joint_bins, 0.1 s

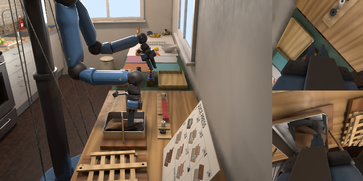R joints 31 -4 100 -10 -100 -22, 332 -412 100, -15 -11 -98, -16 -98 14, 3. L joints -1 10 95 3 -85 -68, 568 193 171, 33 -6 -94, -89 -35 -29, 23. Torso joints 842. Base. Camera 232 -1426 709, 12 91 -40, 99 -14 -3

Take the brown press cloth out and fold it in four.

127 127 133 128 125 127 0 128 128 128 128 128 128 62 128 128 128 128
